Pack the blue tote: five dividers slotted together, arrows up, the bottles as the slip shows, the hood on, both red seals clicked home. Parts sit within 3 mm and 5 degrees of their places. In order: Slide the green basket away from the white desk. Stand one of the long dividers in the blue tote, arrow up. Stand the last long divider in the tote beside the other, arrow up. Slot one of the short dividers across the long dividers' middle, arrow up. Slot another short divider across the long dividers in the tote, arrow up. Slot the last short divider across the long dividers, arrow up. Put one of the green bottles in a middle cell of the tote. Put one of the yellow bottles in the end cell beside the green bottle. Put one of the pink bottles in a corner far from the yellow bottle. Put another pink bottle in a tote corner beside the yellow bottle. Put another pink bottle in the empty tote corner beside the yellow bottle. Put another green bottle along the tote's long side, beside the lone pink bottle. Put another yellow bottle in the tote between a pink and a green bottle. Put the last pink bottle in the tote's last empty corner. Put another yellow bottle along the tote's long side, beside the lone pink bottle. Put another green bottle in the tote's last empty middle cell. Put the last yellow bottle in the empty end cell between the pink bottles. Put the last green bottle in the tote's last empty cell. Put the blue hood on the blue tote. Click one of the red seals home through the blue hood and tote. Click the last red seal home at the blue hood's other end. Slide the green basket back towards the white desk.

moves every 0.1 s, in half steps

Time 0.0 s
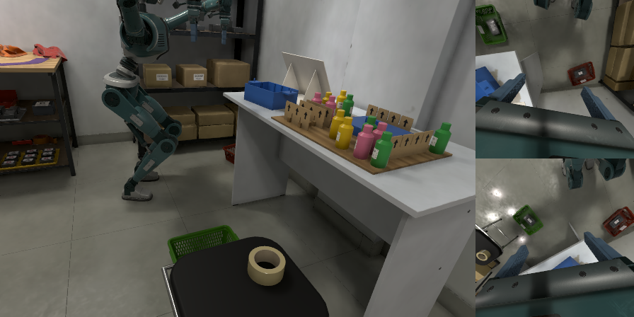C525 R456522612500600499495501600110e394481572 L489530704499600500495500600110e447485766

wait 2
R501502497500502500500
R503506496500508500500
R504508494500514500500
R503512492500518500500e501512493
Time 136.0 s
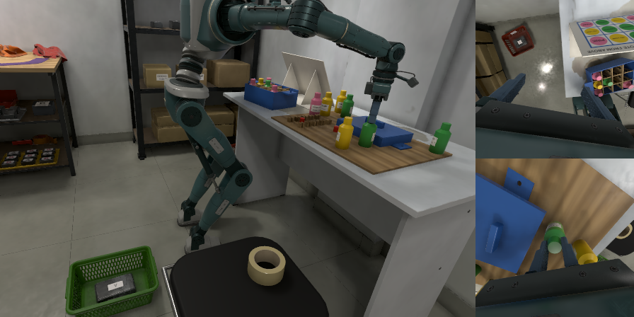C525 R620566478500600500460500408025e548493466 L558505700500600500506500400110e483460704

hold
R499468498
R498430501500500500490
R496392506500498500500
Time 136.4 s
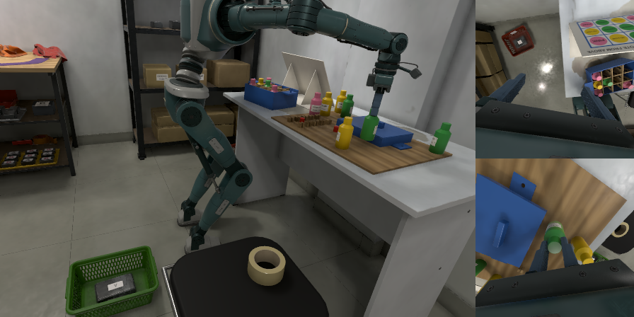C525 R620557478500600500460500408025e547492465 L558505700500600500506500400110e483460704

R489380519500494500500
R474392545500484500500
R457418574500476500500e481486489
R444454596498468501500e485488492
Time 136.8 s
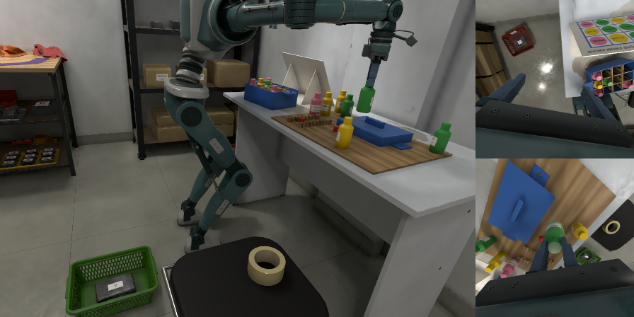C525 R613537489501600500472500404025e544489463 L558505700500600500506500400110e483460704

R437482609498464501500
R434496613501462502500
R432500613501462502500
R431502616501462502500
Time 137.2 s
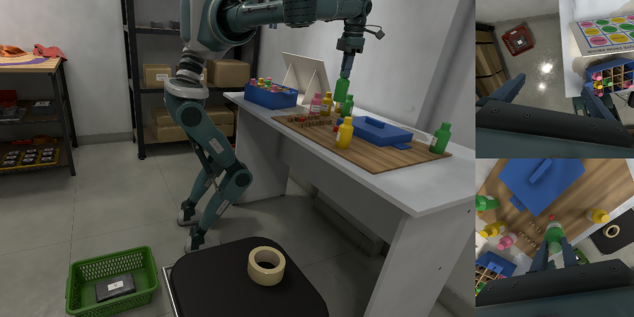C525 R600536512501600499499499400025e543488463 L558505700500600500506500400110e483460704

R431500616501462502500
R433500615503464501500e535478529
R433502615503464501500e542470537
R433502615501462502500e551468548
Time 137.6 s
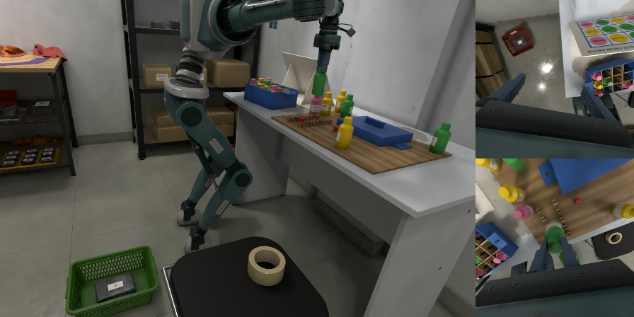C525 R586536536501600500525499403025e550484468 L558505700500600500506500400110e483460703

R431502616501462502500e556468557
R431500616501462502500e560462573
R433500615501462502500
R433500615501462502500
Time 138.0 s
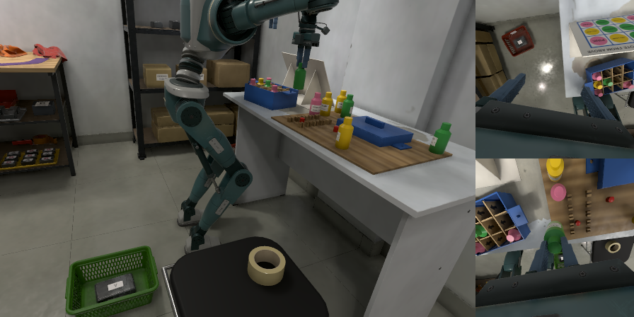C525 R572536559500600499551499414025e562476483 L558505700500600500506500400110e483460704

R431502616503462501500
R431500614503462501500
R431500616501464502500e542474625
R433500615501464502500e530476633
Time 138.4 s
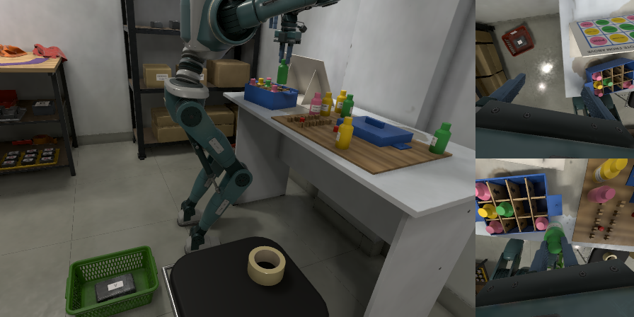C525 R558537583501600499571499430025e572471507 L558505700500600500506500400110e483460704

R435500610501464502500e519484629
R446500591503470501500e509494605
R459500568503478501500e503498580
R477500539501488502500e500498543
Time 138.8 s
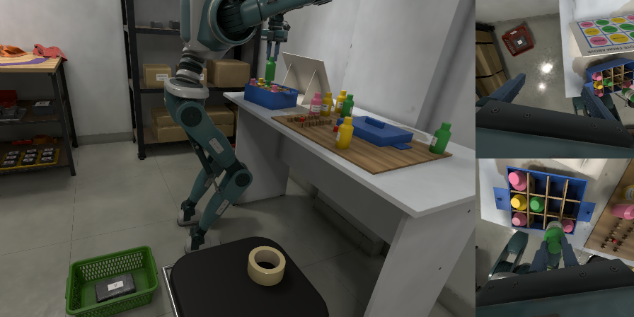C525 R548537600500600500584500445025e574469530 L558505700500600500506500400110e483460704

Re499500516
hold
hold
R498524501502500499500
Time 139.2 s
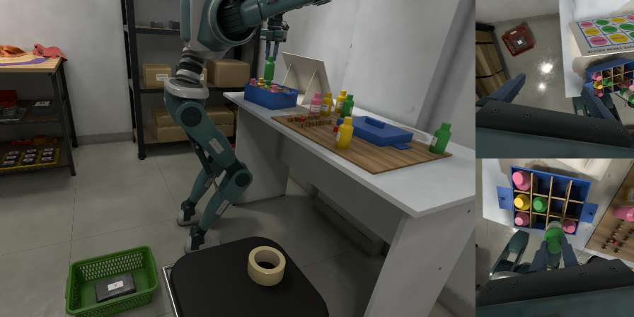C525 R548537601500600500584500446025e574469532 L558505700500600500506500400110e483460704

R497550499
R497556499
R500546500
R500534500
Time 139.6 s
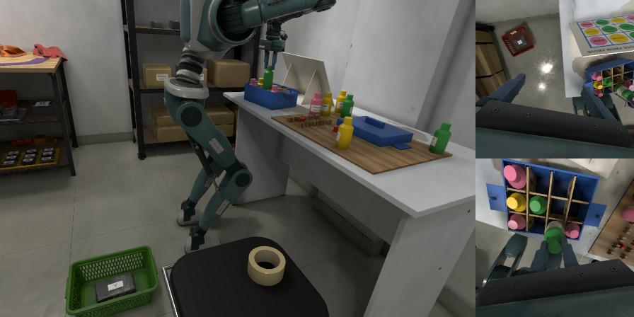C525 R548548600500600500584500446025e576474534 L558505700500600500506500400110e483460704

R500528500
R500522500
R500522500
R500524500
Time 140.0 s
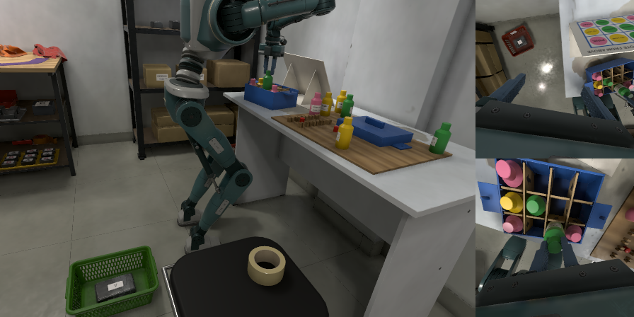C525 R548552600500600500584500446025e576477535 L558505700500600500506500400110e483460704

R500526500
R500536500
R500550500
R498556501
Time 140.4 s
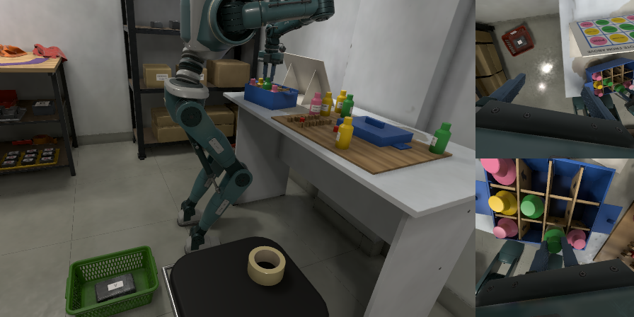C525 R548562600500600500584500446025e577481536 L558505700500600500506500400110e483460704

R497552499500500500515
R499532498
hold
hold
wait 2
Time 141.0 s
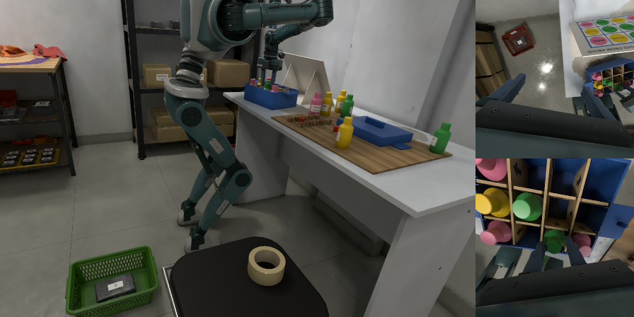C525 R547568600501600500584500446040e578485538 L558505700500600500506500400110e483460704

R502466499e499476489
R505436488500504500500e495454473
R518436452500516500500
R534458413500530500504
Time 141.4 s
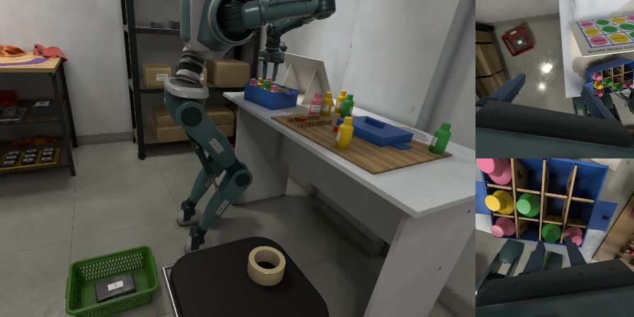C525 R549558596501600500581500442040e577479531 L558505700500600500506500400110e483460704

R544478390500538500500
R545494382498540501500
R544500381498540501500e462506360
R547500381498540501500e448508363
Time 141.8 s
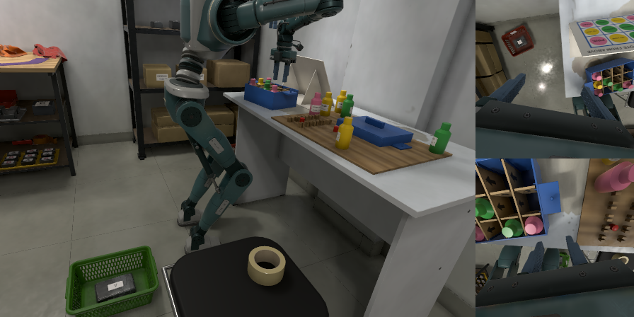C525 R558555573500600501562500422044e573478502 L558505700500600500506500400110e483460704

R546498380498540501500e433514366
R546500380497540499500
R546500380497540499500
R546500380497542499500
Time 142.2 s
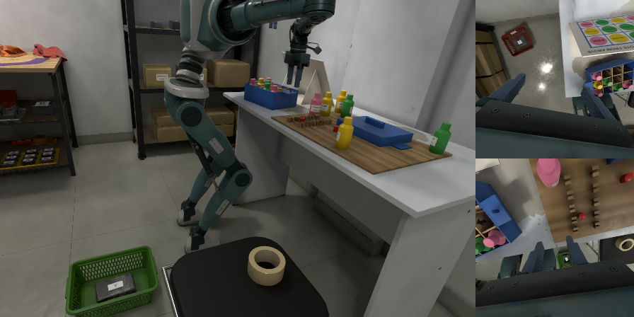C525 R568555548500600501537501407044e557483475 L558505700500600500506500400110e483460704

R546498380497542499500
R546498380497540499500
R548498379497540499500
R548498379498542501500
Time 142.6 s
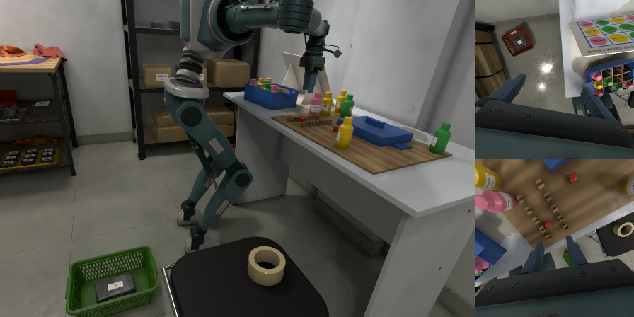C525 R577554523500600501508501400044e538493459 L558505700500600500506500400110e483460704

R548498379498542501500
R547500377497540499500
R547500377497540499500
R548498379497540499500e470520495
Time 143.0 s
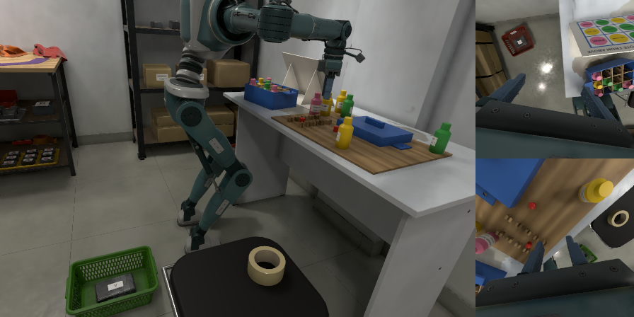C525 R586554498500600501479501402044e526498454 L558505700500600500506500400110e483460704

R547498381497540499500
R545498387499538498500
R536498403498532501500
R528498427498524501500
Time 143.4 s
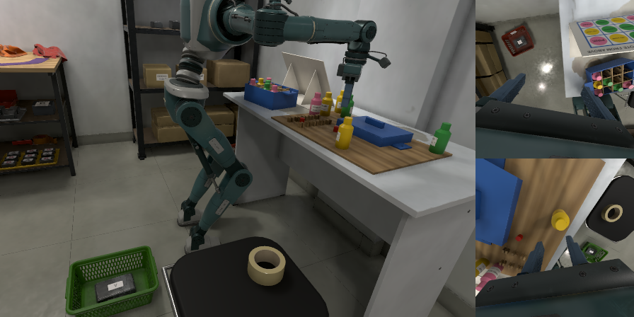C525 R595554475500600501454501411044e523500454 L558505700500600500506500400110e483460704

R517498460497514499500
R508500485
hold
hold
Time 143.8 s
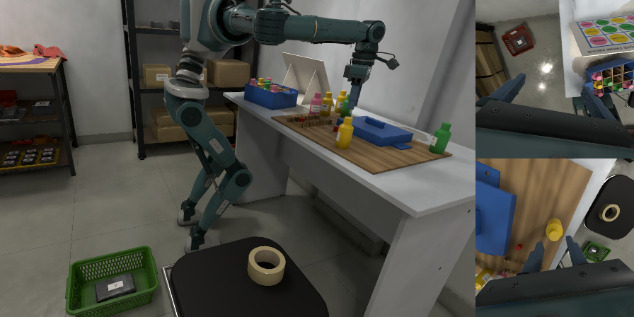C525 R597554470500600500448500414044e524499454 L558505700500600500506500400110e483460704

R501528502500500500497
R500554504500500500497
R499564503
R499556503500500500476
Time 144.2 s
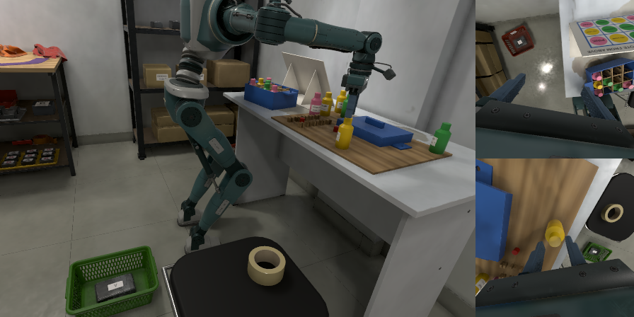C525 R597563471500600500448500414041e525499454 L558505700500600500506500400110e483460703

R498534501
R500514500
hold
hold
hold
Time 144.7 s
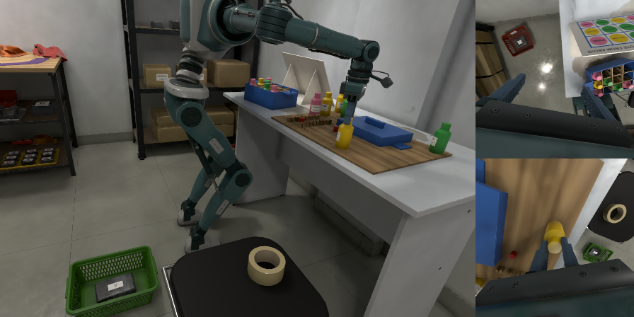C525 R597567471500600500448500415025e525499454 L558505700500600500506500400110e483460703

R499468498
R500432500
R499396507499498498500
R493384517500494500500
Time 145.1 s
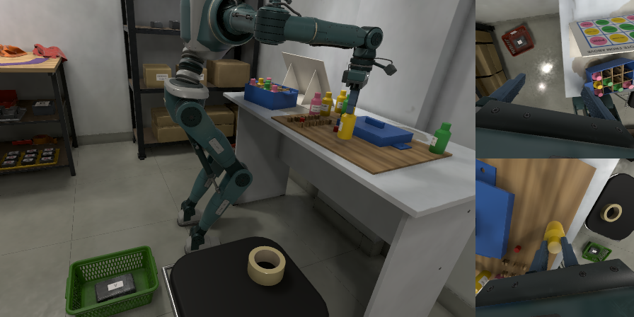C525 R597555471500600500448500414025e524499454 L558505700500600500506500400110e483460703

R483394545500484500500
R470418576500474500500
R459450600498466501500
R455478613501462502500
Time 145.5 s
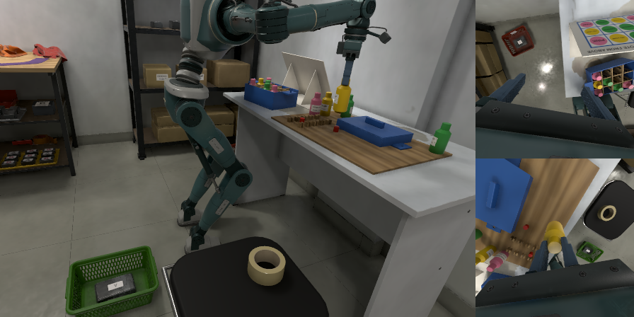C525 R591537485501600499463500407025e525498454 L558505700500600500506500400110e483460703

R453496619501458502500
R451500619501458502500
R452500621501458502500
R452500621501460502500e550468524
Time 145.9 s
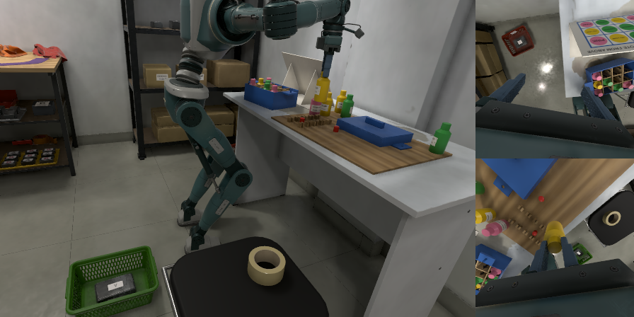C525 R581537510500600499492499400025e531495456 L558505700500600500506500400110e483460703

R450502622501460502500e560458530
R450500622503458501500e568448540
R451502619503458501500
R451500619501458502500
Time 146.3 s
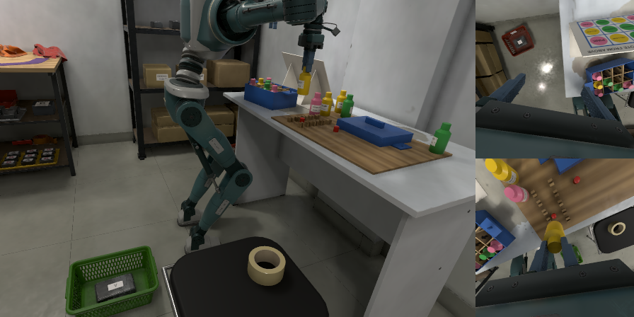C525 R571537534500600500522500402025e545485465 L558505700500600500506500400110e483460704

R449500620501460502500
R450500622501460502500
R450502622503458501500e579450615
R450502622503458501500e571454625
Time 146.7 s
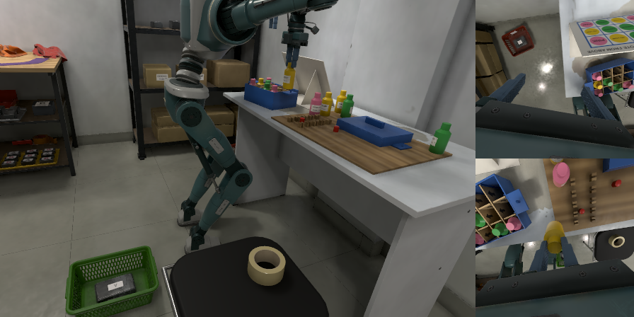C525 R562537556500600499546499411025e562474485 L558505700500600500506500400110e483460704

R451500619503460501500e560464634
R449500620501460502500e549474639
R450500622501460502500e536482641
R450500622503458501500e523488641
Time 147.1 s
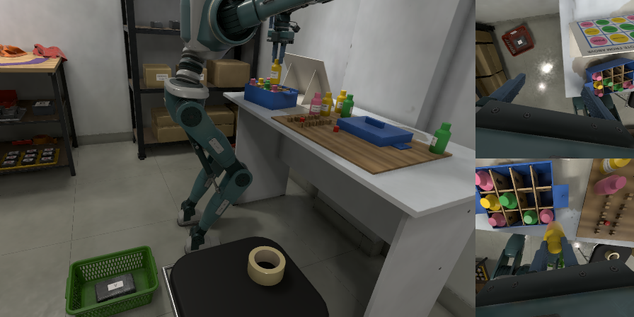C525 R551537584500600499572499431025e573468514 L558505700500600500506500400110e483460704

R451500619503458501500
R453500614503462501500
R461500594501468502500
R471500571501476502500
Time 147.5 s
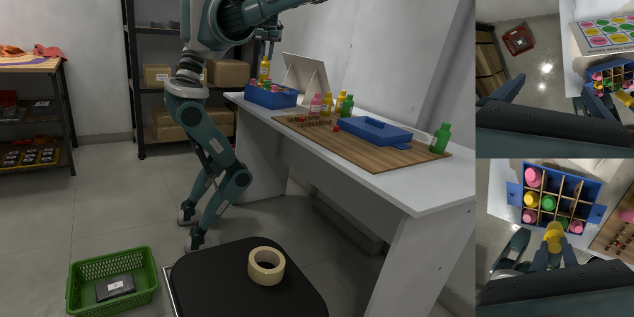C525 R543537604500600500587500450025e573468540 L558505700500600500506500400110e483460704

R483500540503486501500
hold
hold
hold
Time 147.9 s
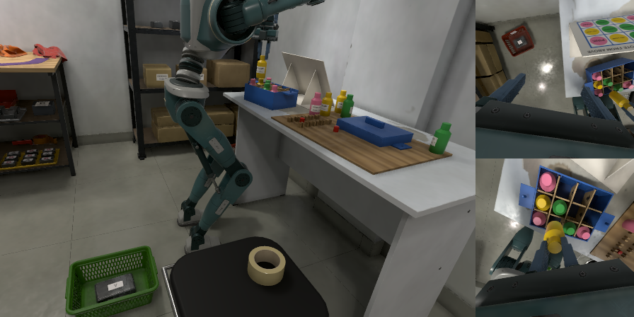C525 R540537611500600500591500458025e572468545 L558505700500600500506500400110e483460704

R501524502499500498500
R501548502
R501554502499500498500
R500546500
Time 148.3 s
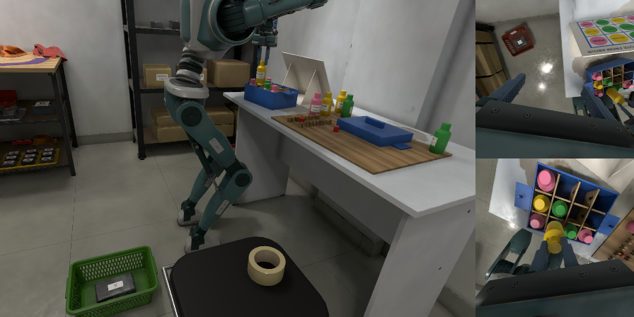C525 R540545612501600500591499458025e573472547 L558505700500600500506500400110e483460704

R499534498
R499528498
R500522500
R500522500
